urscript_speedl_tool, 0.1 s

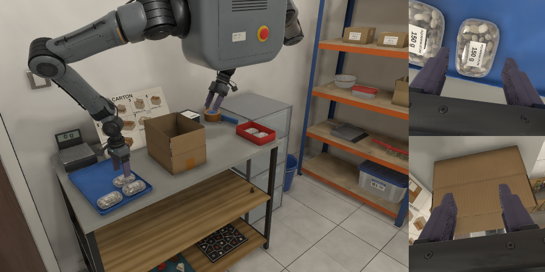R 18 488 1327, -43 85 -32, 59 0 -80, 57. L -376 648 1008, 0 100 0, -74 0 67, 70. Base. Camera 714, -2 44 90, 100 3 0

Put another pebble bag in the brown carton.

speedl(in_tool([0.000, 0.000, 0.000, 0.00, 0.00, 0.00]), a=5) # right
rq_move(101) # right
speedl(in_tool([0.003, 0.001, 0.104, 0.00, 0.00, 0.00]), a=5) # left
rq_move(48) # left
set_base([0.000, 0.000, 0.00])
